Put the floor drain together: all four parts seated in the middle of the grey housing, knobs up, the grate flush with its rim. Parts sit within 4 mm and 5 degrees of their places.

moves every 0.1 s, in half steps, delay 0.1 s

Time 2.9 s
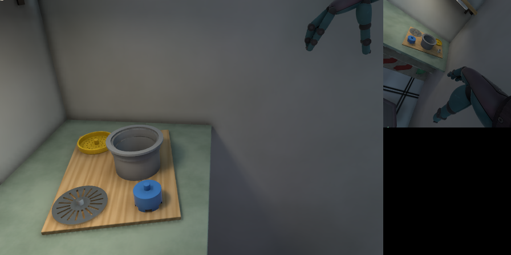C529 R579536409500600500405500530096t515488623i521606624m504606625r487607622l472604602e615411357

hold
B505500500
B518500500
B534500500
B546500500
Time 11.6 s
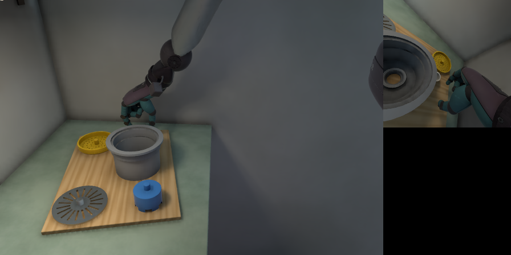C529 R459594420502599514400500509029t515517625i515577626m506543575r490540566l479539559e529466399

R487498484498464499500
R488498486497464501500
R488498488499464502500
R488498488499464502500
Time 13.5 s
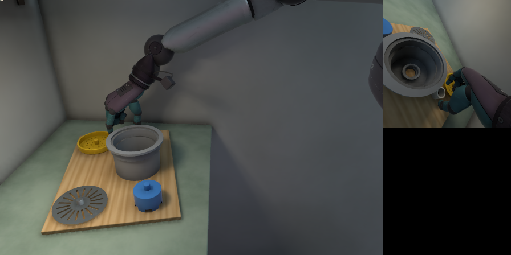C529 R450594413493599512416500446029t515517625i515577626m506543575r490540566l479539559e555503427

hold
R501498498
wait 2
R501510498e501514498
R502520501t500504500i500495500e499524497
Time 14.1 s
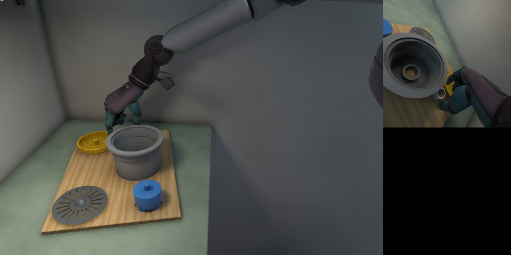C529 R450594412492599512416500446029t515517625i515577626m506543575r490540566l479539559e555503427

R502526501t500507499i500494499m500500499r500500499e495528496
R502524501t500506500i500495500r499500500e495524496
R501516498t500505500i500494500m500501500r499500500
Rr500500501
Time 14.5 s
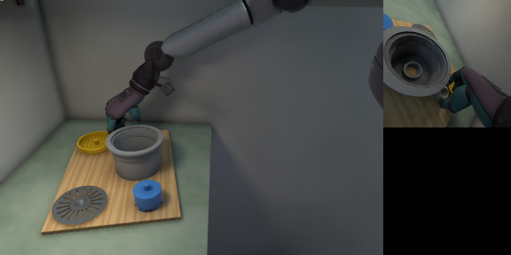C529 R450598413493599512416500446020t515523624i515572625m506543574r490540566l479539559e554507426

R501504498t500504500i500494500r501500500
Rt500504500i500494500
Rt500503499i500495499
Rt501510498i502489497m500500498r500500498l500500498
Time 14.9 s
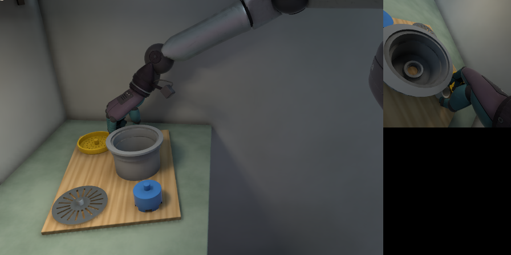C529 R450599412493599512416500446016t515525625i515568626m506544574r491540566l479539559e554508426

Rt501516496i502484495m500500497r500500497
R503494499t501517495i502484495m500500497l500500497
R503472499t501516496i501486496m500500497r500500497
R503442499t501510498i501491498m500500497r500500497l501501498
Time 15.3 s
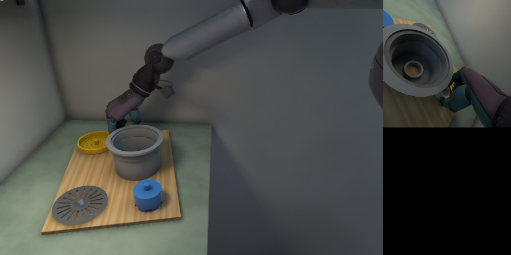C529 R450598412493599512416500446015t515526624i515567625m506544571r491540563l479539556e554507426

R501410498t501508498i502493498m500500497l501501498
R503392497m500500497r499500497l500501498
R506390492i501492498m500500497l500500498e518426508
R513402479m500500497r500501497l500500498e517430505
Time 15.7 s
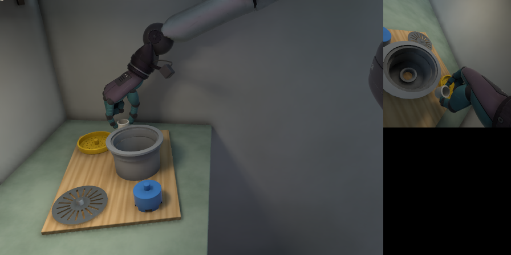C529 R450582412492599512416500446015t515525624i516567625m506544567r490540560l479541554e557495428

R525432456e516438502
R538464434m500501498l500501498
R549500414
R551528409r499501499
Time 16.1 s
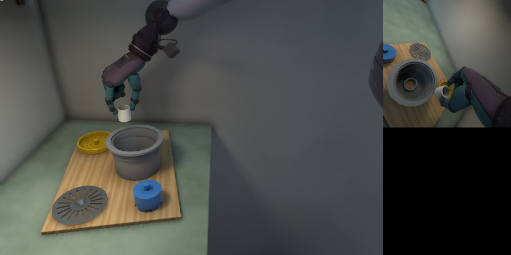C529 R454573405492599512416500446015t515526624i515568625m506545564r491541558l479541552e559486428

R545556419i501491498
R535574437t500508499m500500499r499501499
R522576462r500501499
R513564479
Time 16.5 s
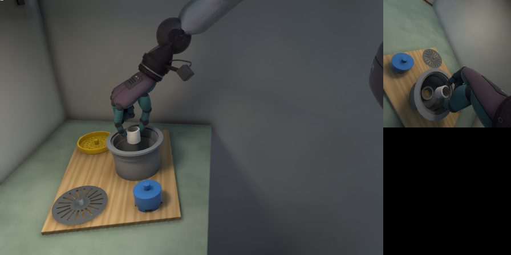C529 R461583392493599512416500446016t515525624i515567625m506545564r490542557l478541551e555479425

R506540492r500501500
hold
hold
hold
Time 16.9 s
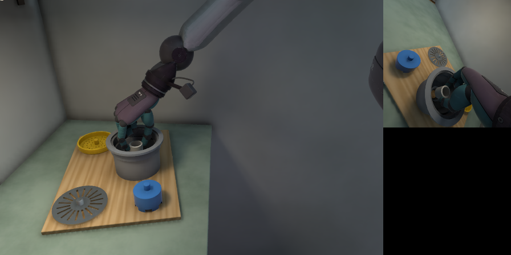C529 R462590390493599512416500446016t515525624i515567625m506545563r490543557l478541551e552481424

R503500499
R503504499506500500500
R504512495512500503500
R503514493517500505500
R505518487517500505500
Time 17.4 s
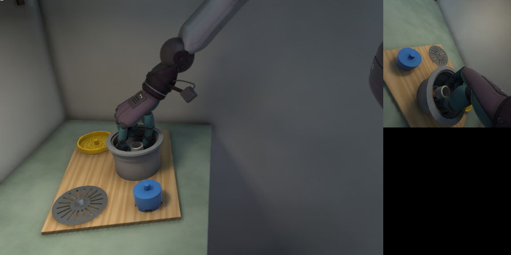C529 R462592390491598517416502446016t515525625i515567625m506545563r490543557l478541551e544474417

R503510493517500507500
R503508497516500509500
R502506501517502511500t501510498
R502508501513500510500t500509498i501492499
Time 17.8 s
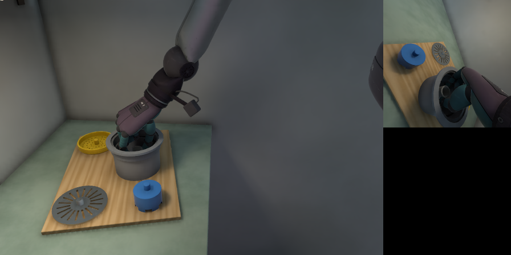C529 R463594389487596526415503447016t515525624i515567625m506545563r490543557l478541551e528463395

R502508501510500506500
R505506498
R506506496500500500500t501508498
R503504497492500494500
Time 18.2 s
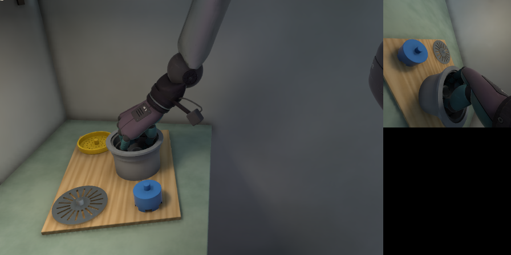C529 R463595389484594530415503447016t515526624i515568626m506545563r490543557l478541551e524462389

R500506500483500489500
R500506506481500488500
R499510508483500489500
R495502511484500491500e616614652
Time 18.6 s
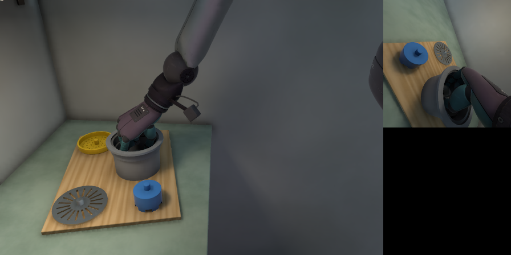C529 R463597389491597521416503446016t514526624i515568626m506545563r490543557l478541551e533469405

R495502513487502495500i502490498e604614624
R498504510489502495500t502511498i502489497e578598582
R498504504493500497500t501508499i501491498e540560538
Re517530516
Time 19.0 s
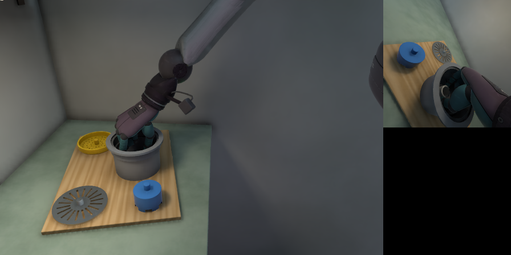C529 R462598390494599515415503447015t515525624i515567626m506545563r490543557l478541551e546483421

Rt501510498i502491498
Rt501513497i502489497
Rt501515496i502488496r500500499
Rt501512497i501489497
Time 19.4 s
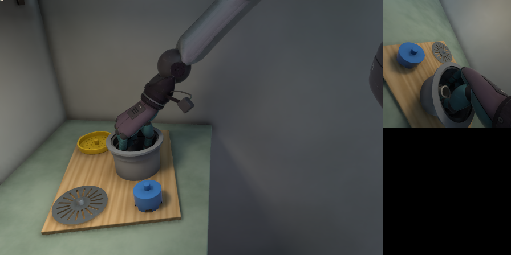C529 R462598390495599514416503447015t515525624i515567625m506545563r490543556l478541551e548486423

Rt500504499i500496499
R503498499t500499500i500501500r500500501
Rt500497500i500503500
R503494499t500496500i500504500
R503472497
R502446494500502500500t500505500i500497500m500499511r500498509l501498508
R506420485499508502500t501507499i501495499
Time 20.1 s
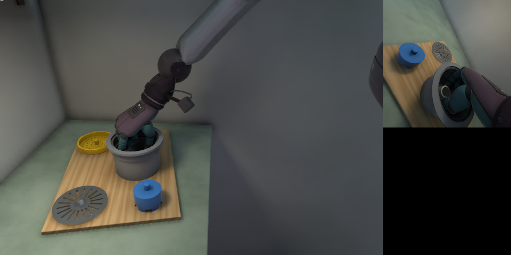C529 R462596390495599514415503447022t515521624i515571625m506545563r490542557l478541551e549483422

R511412474497514501500t500504500i500498500
R515428459496522500500t500504499i500496499
R518454451494528500500t500500501i500500501m500500501
R518476451494534500500t500504499i500496499
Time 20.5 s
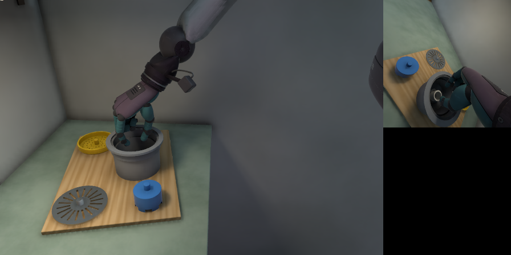C529 R463583387495599513412502453014t515527624i515567625m506544574r490540566l479539559e546467416

R514486456493536501500t500499501i500501501
R513490464495538502500t500499500
R514494467495538502500
R514498467496538500500
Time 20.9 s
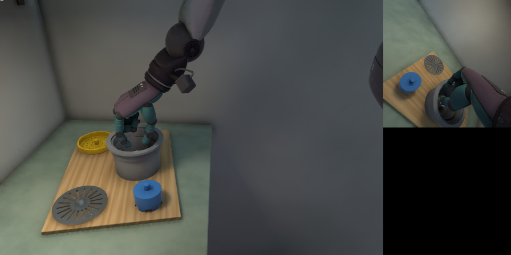C529 R466580378497600508403499474013t515527624i515567626m506544574r490541566l479539559e529448382

R515500465496538500500
R515504465496538500500
R515504463495536502500
R516506461495536502500
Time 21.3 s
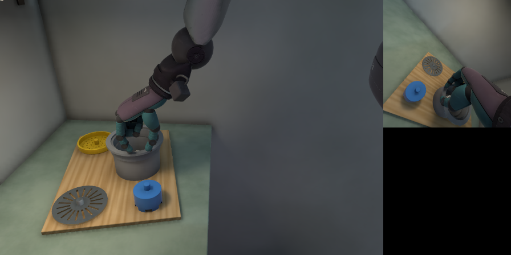C529 R468581372498600506400499497014t515527624i515567626m506544574r490541566l479539559e524446364

R517508459495536502500
R518514456494538500500
R519520454494536500500
R517530459496530500500
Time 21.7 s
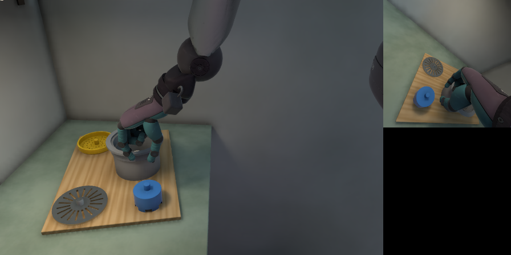C529 R471582365498600503401498516014t515527624i515567626m506544574r490541566l479539559e522447352

R515538469497520501500
R510530482
hold
R503504499
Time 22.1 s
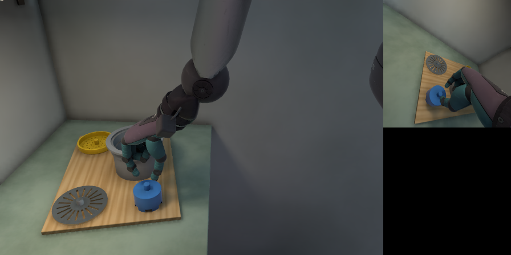C529 R473588359498600500405498530014t515527624i515567626m506544574r490541566l479539559e519452341

hold
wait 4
R503498503
hold
hold
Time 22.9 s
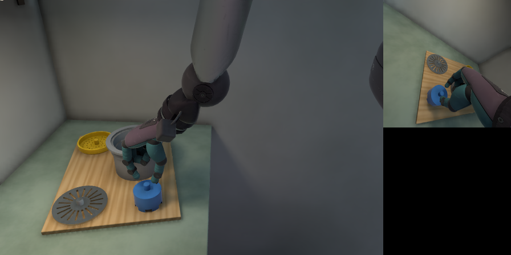C529 R473589359498600500405498530014t515527624i515567626m506544574r490541566l479539559e519452341

hold
R504510502
R504520502t500501500i500498499
R502526501t500505499i500494498m500500499
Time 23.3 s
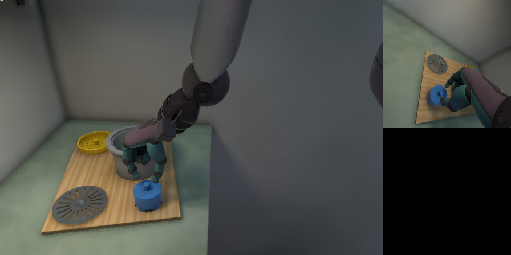C529 R473589359498600500405498530014t515527624i515567626m506544574r490541566l479539559e518453341

R502522501t500504500i500495500m499500500
R502516501t500504500m500500501
Ri500498501m500500501
R502504501t500503500i500495500
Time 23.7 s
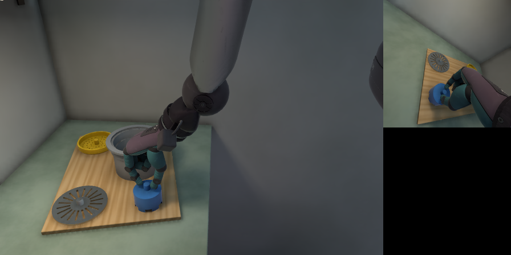C529 R473593359498600500405498530007t515531624i515562626m506543574r490541566l479539559e516456341

Rt500503500i501495500
Rt500504500i501494500
Rt500500499i500498499
Rt501506498i501493497m500500499r500500499
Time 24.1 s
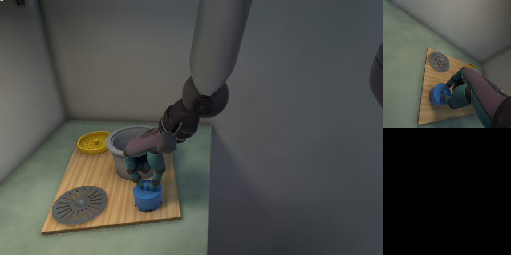C529 R473594359498600500405498530003t515533624i516559626m506543574r490541566l479539559e516457341

R504496502t501512496i502488495m500500497r500500497l500500497
R503474503t502516495i503486494
R502446505i502486495m500500497r500500497
R498414510m500500497r500500497l501500498
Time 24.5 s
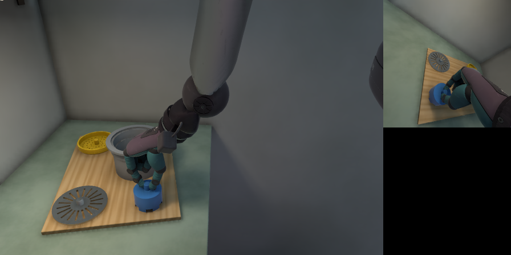C529 R473592359498600500405498530001t515534624i517557625m506544572r490540563l479540557e518454342

R497396518m500500497l501501498
R491390533m500500497r500500497l501501498
R486396550m500500497l500500498
R478418573m500500497r500501497l500500498
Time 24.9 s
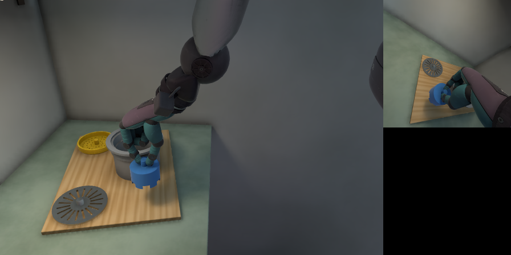C529 R472575363498600501405498530001t515534624i516557625m506544568r490540560l479540554e528439346

R470444592
R468478604m500500497r500501498l500501498
R466506607
R472540594m500501497r499501498
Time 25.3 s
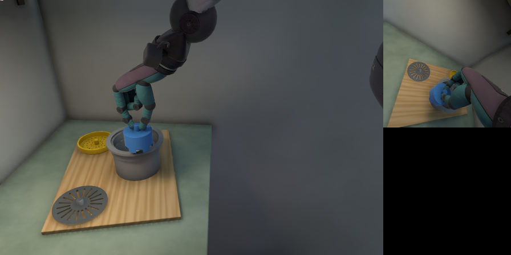C529 R467566375498600500405498530001t515534624i516557625m507544566r490541558l479540552e532436356

R477564577
R486586548
R494594526
R500586506
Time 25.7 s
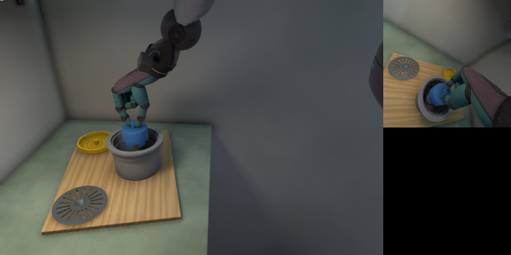C529 R462575390499600500405499530002t515534624i516557625m507545563r490542556l479541551e527445371

R502566501
R503538499
hold
hold
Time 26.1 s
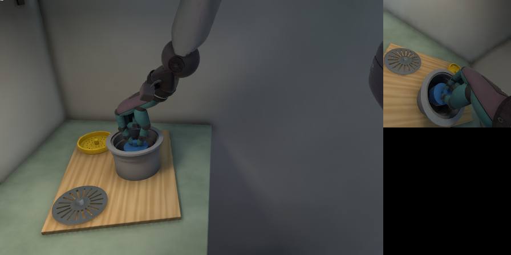C529 R462589390499600500405499530002t515534624i516557625m507545563r490542556l478541551e520456373

hold
hold
R502502501503500499500
R503504499505500498500
R503508499
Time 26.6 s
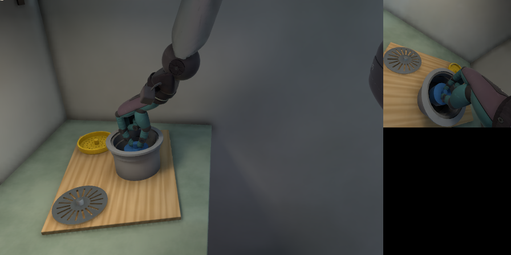C529 R462589391498600501405498530002t515534624i516557625m507545563r490542556l478541551e520456373

R503510499
R502512501
R502512501
R502512501
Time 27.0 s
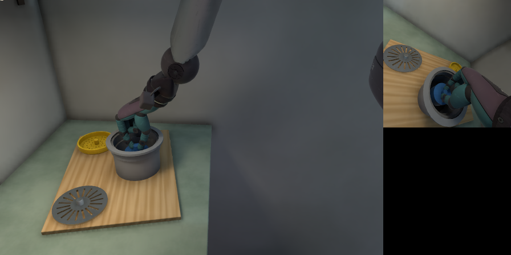C529 R462591390499600503405499530002t515534624i516557625m507545563r490542556l478541551e518457370

R502508501
hold
hold
Rt502512496i502489496r500501500l500501500
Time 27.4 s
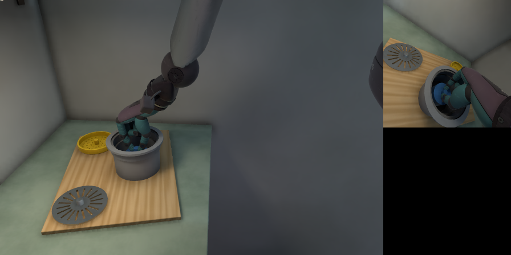C529 R462592390499600503405499530003t515533624i516557625m507545563r490543556l478542551e518459370

Rt501505499i501495499
Rt500499500i500501500r500499500l500499500
R502498501t500497500i500503500r500499500l500499500
Rt500495500i499504500
hold
Rt500499500i499504500m500500502r500500501l501500501
Ri500503500m500499505r500500503l500500503
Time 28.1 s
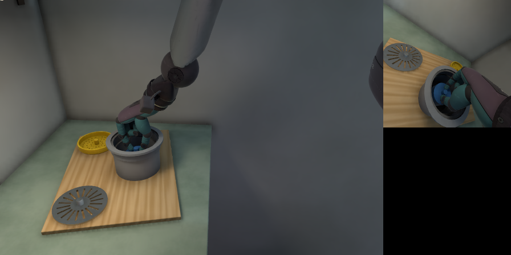C529 R462592391499600503405499530009t515529624i515561625m507545563r490541556l478541551e518459370

Rt500500501i500503500m500499503r500499503l501499503
Rt500499500m500498505r500499506l501498505
Rt500499500m500498505r500499505l501499504
Rr500500504l500499504
